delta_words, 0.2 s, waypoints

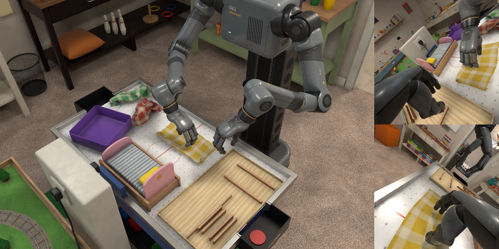R -46 1036 1014, 1 100 0, 70 0 -71, 56, tips 17 11 124, 27 83 125, 6 83 124, -16 83 121. L 107 922 856, 0 100 -1, 96 0 29, 30, tips 17 -24 123, 26 -70 124, 6 -70 124, -15 -70 121. Base. Camera 1070, -3 69 72, 100 4 0

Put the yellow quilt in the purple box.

R down 7 away 3 tipaway 0 open 1t500499500i500500500m500500500r500500500 L open 1t500500500i500500500m500500500r500500500 B500500500
